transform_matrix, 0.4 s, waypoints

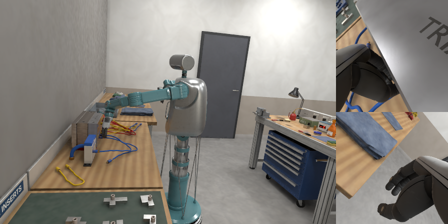R 274 -505 238, 0 0 -100, 35 -94 0, 28, tips 15 25 124, 21 69 125, 4 68 125. L 546 302 88, 12 -12 -99, 30 -94 15, 0, tips 16 -40 123, 21 -52 124, 4 -48 125. Base. Camera -76 1731 633, 12 -97 -22, -99 -14 8
right matrix: 0.938 0.347 -0.004 0.274 0.347 -0.938 0.002 -0.505 -0.004 -0.003 -1.000 0.238; gripper: 0.028; thumb: 0.015 0.025 0.124; index: 0.021 0.069 0.125; middle: 0.004 0.068 0.125
left matrix: 0.947 0.298 0.121 0.546 0.312 -0.942 -0.123 0.302 0.077 0.154 -0.985 0.088; gripper: 0.000; thumb: 0.016 -0.040 0.123; index: 0.021 -0.052 0.124; middle: 0.004 -0.048 0.125
base: 0.000 0.000 0.000

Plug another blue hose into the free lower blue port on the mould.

right matrix: 0.938 0.347 -0.004 0.274 0.347 -0.938 0.002 -0.505 -0.003 -0.003 -1.000 0.238
left matrix: 0.947 0.298 0.116 0.531 0.308 -0.948 -0.078 0.297 0.086 0.110 -0.990 0.132; gripper: 0.028; thumb: 0.015 -0.025 0.124; index: 0.021 -0.068 0.125; middle: 0.004 -0.068 0.126
